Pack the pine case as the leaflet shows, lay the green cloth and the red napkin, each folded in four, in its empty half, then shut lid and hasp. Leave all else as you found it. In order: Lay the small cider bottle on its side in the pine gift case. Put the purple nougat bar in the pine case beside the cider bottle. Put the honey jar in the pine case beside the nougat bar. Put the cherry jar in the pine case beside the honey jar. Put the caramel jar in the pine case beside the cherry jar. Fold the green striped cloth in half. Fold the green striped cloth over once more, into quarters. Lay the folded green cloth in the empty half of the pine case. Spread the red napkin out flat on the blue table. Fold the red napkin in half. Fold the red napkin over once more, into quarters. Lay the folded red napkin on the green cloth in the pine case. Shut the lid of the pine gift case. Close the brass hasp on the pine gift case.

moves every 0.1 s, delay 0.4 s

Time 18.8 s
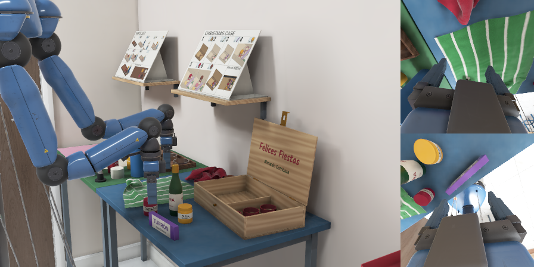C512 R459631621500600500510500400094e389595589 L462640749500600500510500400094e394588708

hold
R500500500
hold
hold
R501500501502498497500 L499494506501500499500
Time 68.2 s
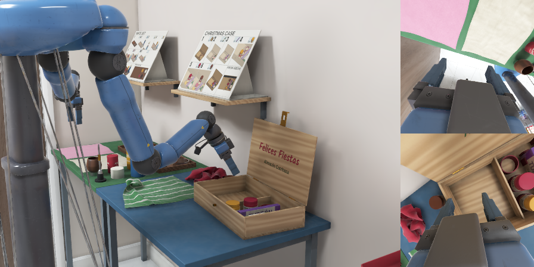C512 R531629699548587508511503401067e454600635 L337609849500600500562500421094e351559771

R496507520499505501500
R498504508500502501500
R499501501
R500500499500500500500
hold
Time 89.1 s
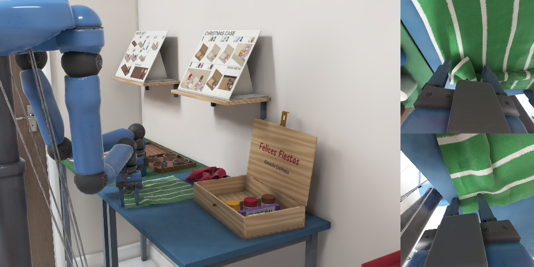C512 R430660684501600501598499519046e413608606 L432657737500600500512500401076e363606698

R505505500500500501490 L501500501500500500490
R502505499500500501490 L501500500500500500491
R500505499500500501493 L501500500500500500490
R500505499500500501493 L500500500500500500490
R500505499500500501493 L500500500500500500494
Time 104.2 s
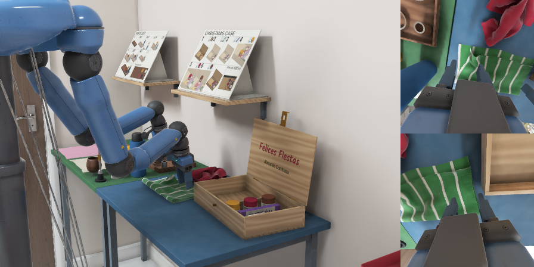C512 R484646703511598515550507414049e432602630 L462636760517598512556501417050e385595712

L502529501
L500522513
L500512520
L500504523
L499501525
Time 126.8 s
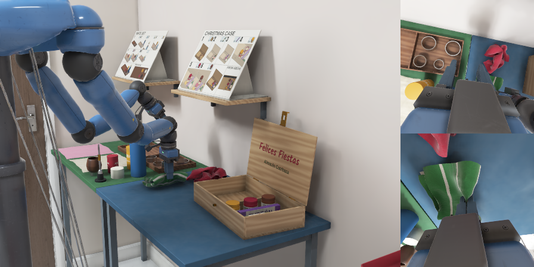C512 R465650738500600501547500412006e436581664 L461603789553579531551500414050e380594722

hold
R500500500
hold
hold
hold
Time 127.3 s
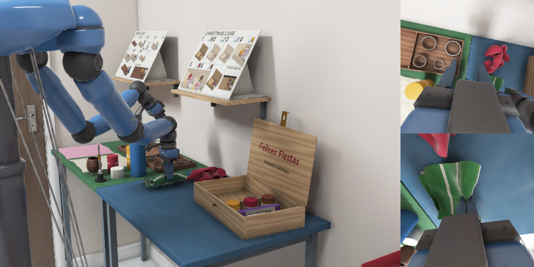C512 R465650738500600500547500412005e436581664 L461604789553579531551500414050e380594722

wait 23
R501499492500497499500 L504504496
R503497482500493498500 L511510491
R506496469500488497500 L520517484
R508494457500483495500 L526523478
R509493450500481494500 L530528474
R509493449500480494500 L531529473
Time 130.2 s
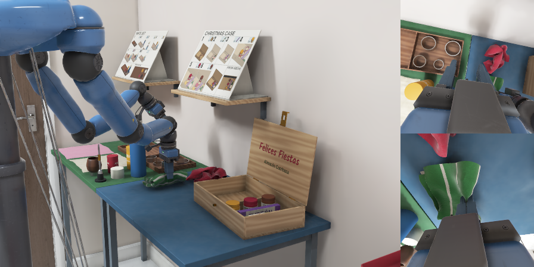C512 R465650736501600500550500413005e435585660 L463605788553579531551500414050e380594720

R509493450499480494500 L532528474
R509493450499480494500 L531528475
R511492451499479493500 L530528476500500499500
R512492452499477493500 L528526477
R514491457497476493500 L522519482
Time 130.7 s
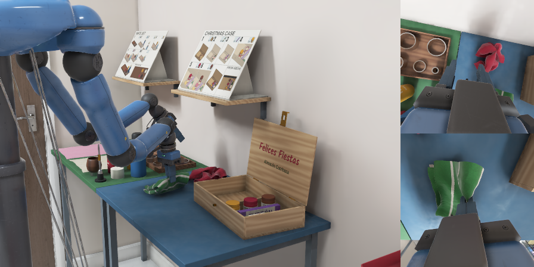C512 R469647714509600503573496432005e430598641 L477618777553579531551500414050e384595715

R515491463497476493500 L514511489
R517491471496477494500 L506505495
R518491477495477493500
R518490481495476493500
R518490482495476493500
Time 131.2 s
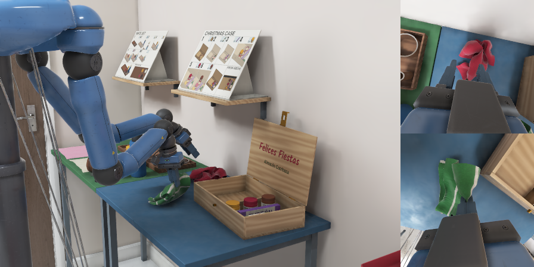C512 R476642689519598508593484467004e423606619 L493632765553579531551500414050e390593711

R520490482495476493500
R524490484496477493500
R535491495497483493500 L500500500
R545492508499489493500
R549496517500494494500
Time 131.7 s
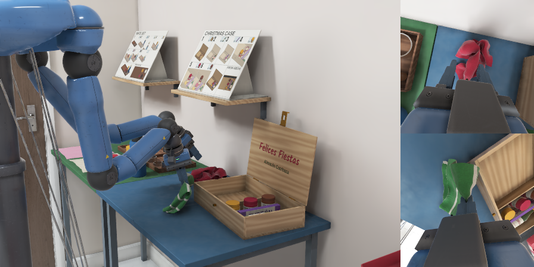C512 R486637676527596511595472512004e420607612 L494633764553579531551500414050e391592710

R548502520501498495500
R543508519502500496500
R538513517502500497500
R535517516 L499499499
R532521515
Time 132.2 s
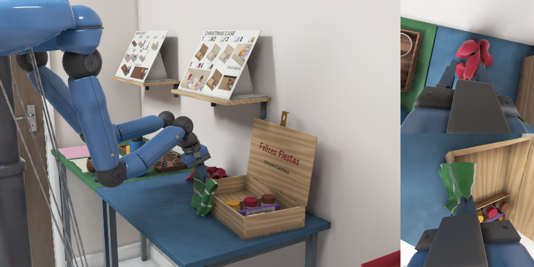C512 R506633676535593516584462538004e429605617 L494633764553579531551500414050e391592710

R529523514
R526522513
R522519511
R519516509
R515513507
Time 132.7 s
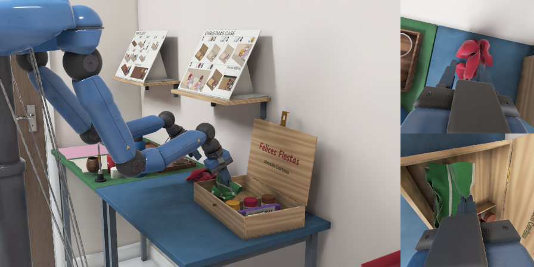C512 R527641685538591517583458538004e442600627 L494633764553579531551500414050e391592710

R511510505500500500522
R505506503
hold
R499500500
hold
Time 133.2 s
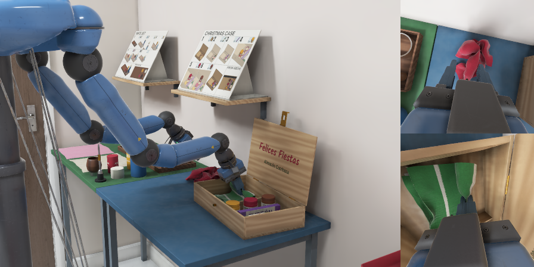C512 R539651691538591517583458538004e453593633 L494634764553579531551500414050e391592710

hold
R501500501
R508500503
R514498506
R516490507
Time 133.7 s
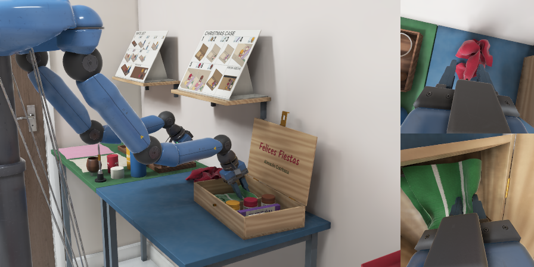C512 R541653691538591517583458538026e454592634 L494634764553579531551500414050e391592710

R514481506
R506470503
R496463499501501500500
R483467494503505501500
R471474489505509502500
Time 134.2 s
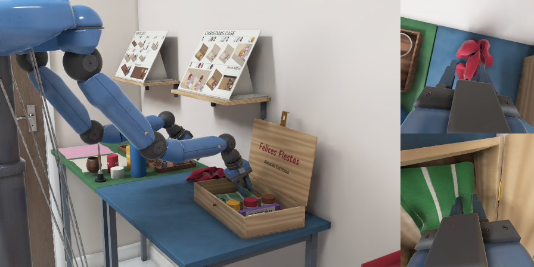C512 R546651694538591517583458538026e459587637 L494634764553579531551500414050e391592710

R461482486507513503500
R457488486509515503500
R457489488510516504500
R459487491510516505524
R462486497509516505500
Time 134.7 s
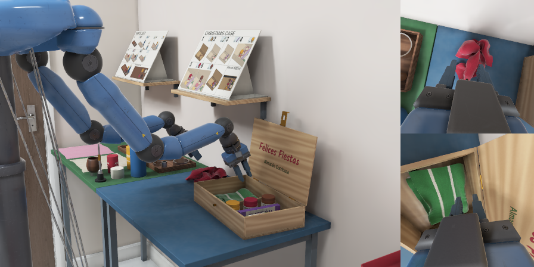C512 R541635692538591519586458530026e455591634 L494634764553579531551500414050e391592710

R465485502509516505500
R469483508509516505500
R472481512509516506500
R474480514509516506500
R475481514509515505500
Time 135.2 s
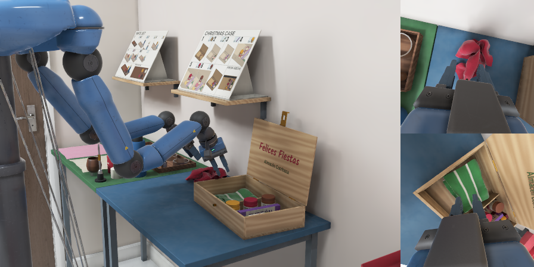C512 R519627686538590524592462496026e438601625 L494633764553579531551500414050e391592710

R473482512508515505500
R471483510508516506500
R469484508509516505500
R468486505509515505500
R467487503509515505500
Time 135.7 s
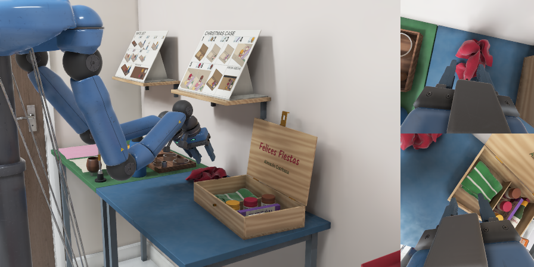C512 R503617692537589528589474463050e433603625 L494634764553579531551500414050e391592710

R467487502509515505500
R473490501507513504500
R481494501505509503500
R490497501
R497499500501501501500
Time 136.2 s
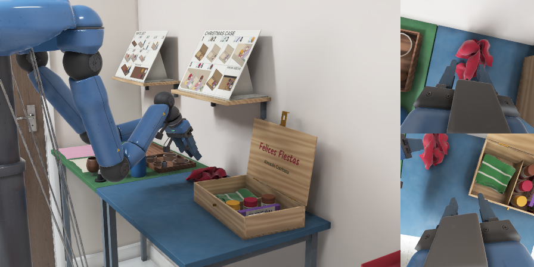C512 R486608696537587531576491435050e427604625 L494634764553579531551500414050e391592710

hold
hold
R500500499499500500500
R499500499 L500500500501500500500
hold
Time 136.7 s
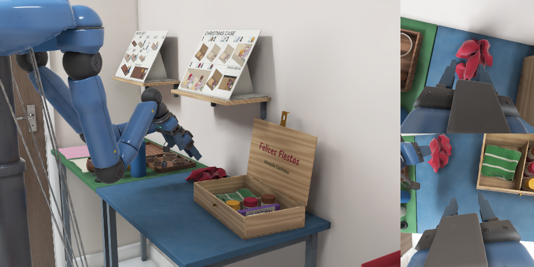C512 R477605696538587533566500425050e424605623 L494633764553579531551500414050e391592710

hold
hold
hold
R500500500
hold
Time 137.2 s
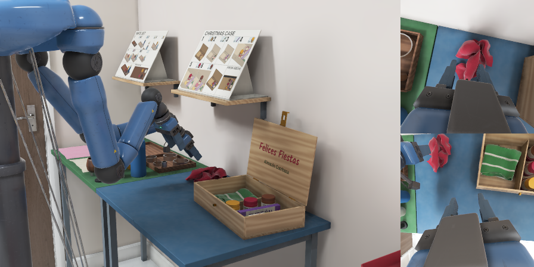C512 R477605696537587532566500425050e424605624 L494634764553578532551500414050e391592710

hold
L496503501
L492507503
L486512506
L482516507499500501500
L484514506
L490509504
L495504502
hold
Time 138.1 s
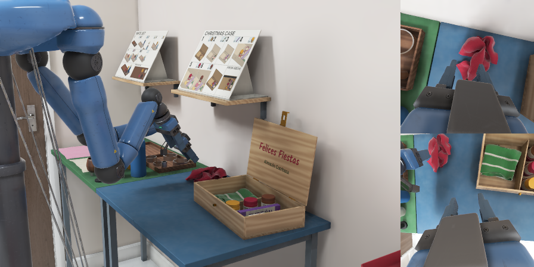C512 R477605696537587532566500425050e424605624 L490638766553579532551500414050e388594710

hold
L500500500
hold
hold
hold
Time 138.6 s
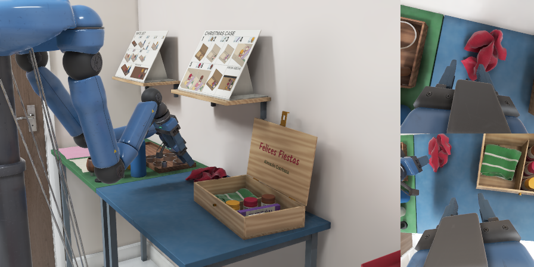C512 R477605696537587532566500425050e424605624 L486641767552579531551500414050e385596710

L501506502
L502513504
L503522506500500499500
L504528507
L503528505
L501523502
L500516500
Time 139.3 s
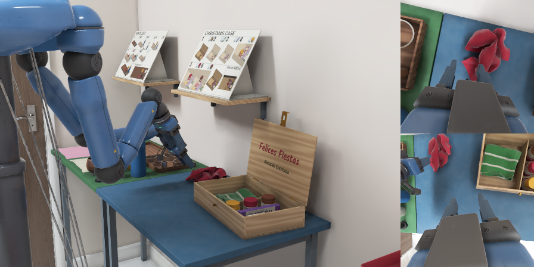C512 R477605696537587532566500425050e424605624 L486645768553579531551500414050e386595711

L500510498501500500488
L501505496
L502505493500500500476
L502505493
L502505494500500501487
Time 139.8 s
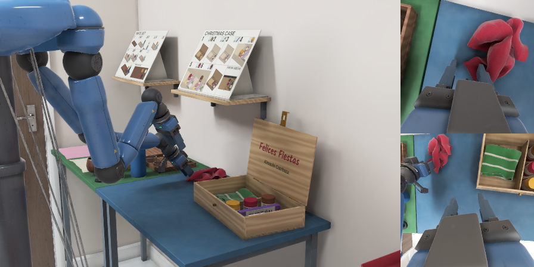C512 R477605696537587532566500425050e424605624 L488658770553579531551500414050e389593713

L502505493
L502505494499499502493
L501505495499500502493
L499505498500500501495
hold
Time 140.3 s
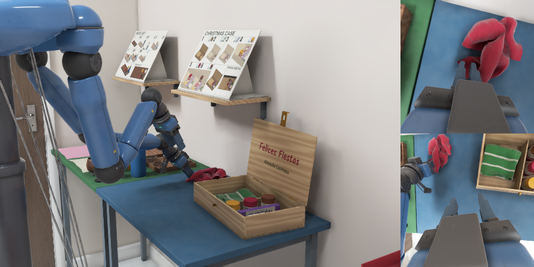C512 R477605696537587532566500425050e424605623 L490658767554578532551500414013e389593712

L498504500
L497497503
L496490506
L497484508
L496484507
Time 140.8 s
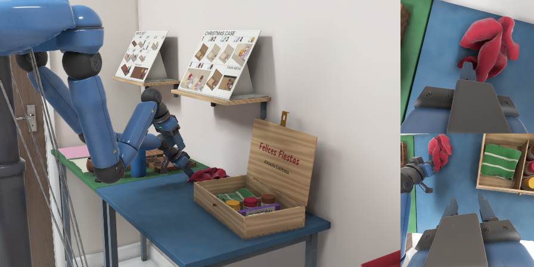C512 R477605696537587532566500425050e424605624 L490658766554578532552500414000e390593711

L497489504
hold
hold
hold
hold
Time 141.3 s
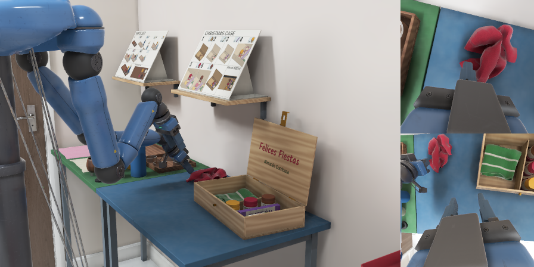C512 R477605696537587532566500425050e424605624 L488652769553578532552500414000e388594712

hold
hold
L500499500499498501540
L500499501497496502540
L499499502495492503540
L498499502494489505540
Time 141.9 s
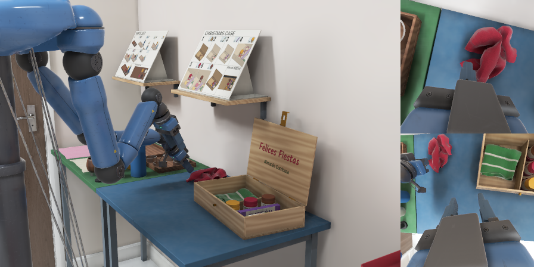C512 R477605696537587532566500425050e424605624 L488651769553579532552500414000e388594712

L499498502493489505540
L499498502493489505537
L498499501495491504500
L499499500497494503500
hold
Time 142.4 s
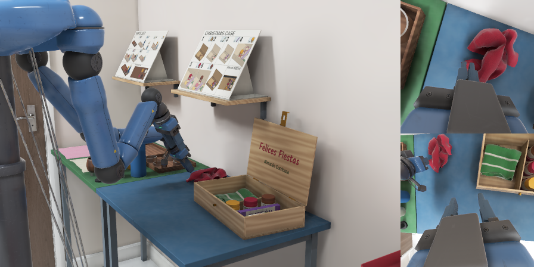C512 R477605696537587532566500425050e424605624 L488651770546583532561497421014e392591713

L500500500
L500505499
L501509499
L502514498
L502516497
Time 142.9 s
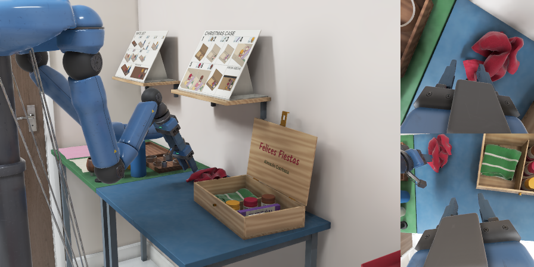C512 R477605696537587532566500425050e424605624 L488650771536588531572495430051e397587715

L500513497
L500508499500500500487
L502504498
L505503496500500500475
L507503494
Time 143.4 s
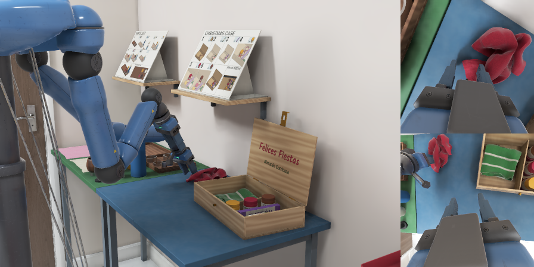C512 R477605696537587532566500425050e424605624 L488656770536588531571495430051e398586716

L507503493499500500481
L507503493
L506503495
L502503496
hold
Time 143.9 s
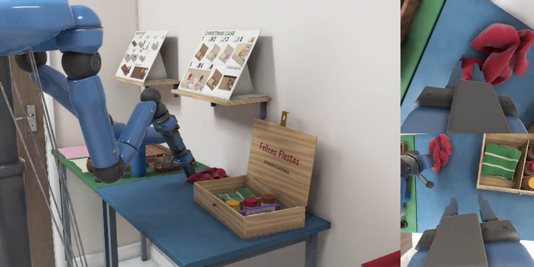C512 R476605696538587532566500425050e424605624 L489658769536588531572496430026e400584716

hold
L499503500500500500493
L499503500500500500493
L499503500500500501493
L498503501500500501495
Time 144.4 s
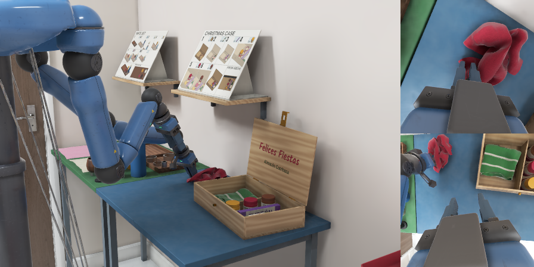C512 R477605696537587532566500425050e424605623 L492658766536588531572495430013e402583715

hold
hold
hold
L499503500500500500495
hold
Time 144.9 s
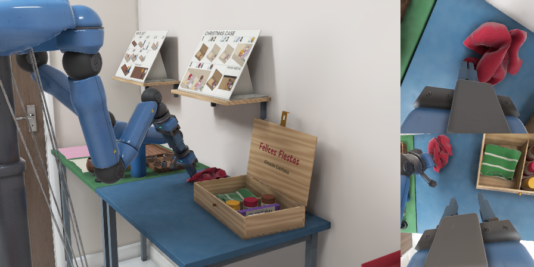C512 R477605696537587532566500425050e424605624 L492658766536588531571495430003e402583715

hold
hold
L498500500499500501500
L496495499
L496487499
L495481498
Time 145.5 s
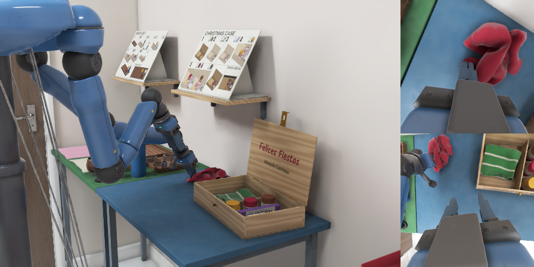C512 R477605696537587532566500425050e424605624 L492658766537588531571495430002e402583715

L495483497
L496489498
L499494499
hold
hold
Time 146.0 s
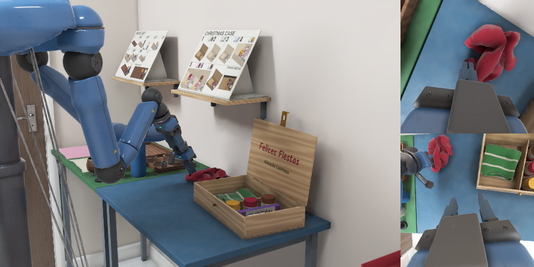C512 R477605696537587532566500425050e424605624 L490652765536588530571495430002e398586714

hold
hold
hold
hold
hold
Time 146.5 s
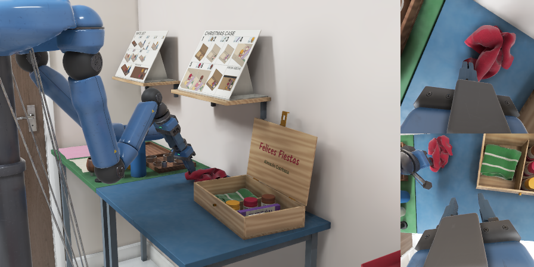C512 R477605696537587532566500425050e424605624 L490650765536588530572495430002e397588713

L498493499500502501500
L496484498500505502500
L493473495499507504500
L490464493499509505500
L488460492499510505500
L487461492499509504500
